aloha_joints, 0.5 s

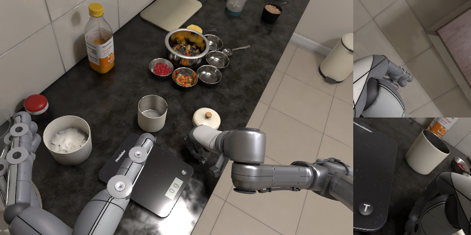R joints 0 43 -15 137 13 -96 55, 474 -371 3, -1 -1 -100, 93 -36 0, 0, tips 18 43 122, 19 59 123, 7 47 79, -11 43 70. L joints 94 51 -53 133 -151 79 -6, 544 -62 480, 43 -90 3, -90 -43 5, 104, tips 9 10 133, 25 -112 135, 7 -113 135, -11 -113 131. Torso joints 767. Camera 424 32 726, 18 -55 -81, -86 -49 14
[1.645, 0.893, -0.920, 2.320, -2.637, 1.375, -0.097, 1.00, 0.009, 0.010, 0.133, 0.025, -0.112, 0.135, 0.007, -0.113, 0.135, -0.011, -0.113, 0.131, 0.000, 0.742, -0.265, 2.396, 0.219, -1.682, 0.967, 0.00, 0.018, 0.043, 0.122, 0.019, 0.059, 0.123, 0.007, 0.047, 0.079, -0.011, 0.043, 0.070, 0.767]

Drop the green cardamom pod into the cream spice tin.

[1.645, 0.893, -0.920, 2.321, -2.637, 1.375, -0.097, 1.00, 0.009, 0.010, 0.133, 0.025, -0.112, 0.135, 0.007, -0.113, 0.135, -0.011, -0.113, 0.131, 0.015, 0.749, -0.251, 2.417, 0.242, -1.718, 0.969, 0.00, 0.018, 0.049, 0.120, 0.020, 0.054, 0.121, 0.007, 0.047, 0.073, -0.011, 0.043, 0.066, 0.767]
